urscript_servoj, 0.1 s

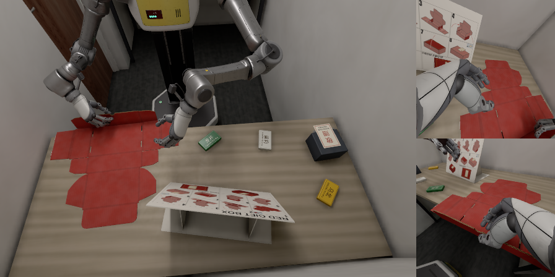R joints -3 35 6 126 65 -82 23, 472 -303 77, -20 53 -82, 97 21 -10, 19, tips 16 33 134, 24 68 135, 6 68 135, -12 69 131. L joints 55 38 -55 107 56 -55 98, 657 -44 202, -22 -76 -60, -94 1 34, 43, tips 14 -21 134, 25 -80 135, 6 -80 135, -11 -81 131. Torso joints 731. Base. Camera 1085 110 899, -48 4 -88, 9 100 -1
servoj([-0.0442, 0.6116, 0.1066, 2.2033, 1.1379, -1.4302, 0.4008]) # right
rq_move(209) # right
set_thumb([0.016, 0.033, 0.134]) # right
set_index([0.024, 0.068, 0.135]) # right
set_middle([0.006, 0.068, 0.135]) # right
set_ring([-0.012, 0.069, 0.131]) # right
servoj([0.9550, 0.6601, -0.9583, 1.8633, 0.9724, -0.9567, 1.7163]) # left
rq_move(149) # left
set_thumb([0.014, -0.021, 0.134]) # left
set_index([0.025, -0.080, 0.135]) # left
set_middle([0.006, -0.080, 0.135]) # left
set_ring([-0.011, -0.081, 0.131]) # left
set_torso([0.731])
set_base([0.000, 0.000, 0.0000])

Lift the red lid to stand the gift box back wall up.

servoj([-0.0610, 0.6112, 0.1164, 2.1900, 1.1164, -1.4095, 0.3838]) # right
rq_move(206) # right
set_thumb([0.016, 0.032, 0.134]) # right
set_middle([0.006, 0.069, 0.136]) # right
set_ring([-0.012, 0.070, 0.131]) # right
set_base([0.000, 0.000, 0.0003])
